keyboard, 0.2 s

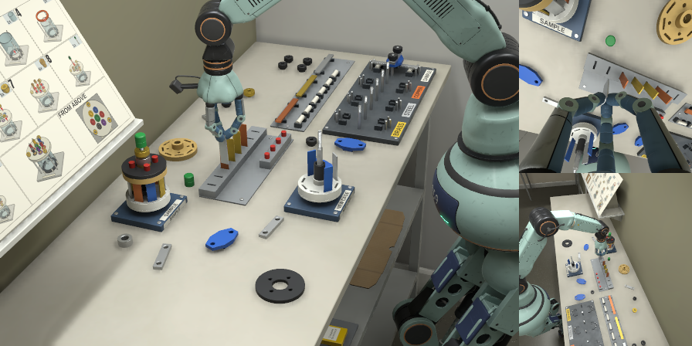R -112 844 1533, 0 100 0, 50 0 86, 0, tips 0 -9 146, 7 5 144, -5 5 145. Base. Camera 977, -2 52 85, 100 4 0

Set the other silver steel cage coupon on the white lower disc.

> d37 r21 s23 e8 x1
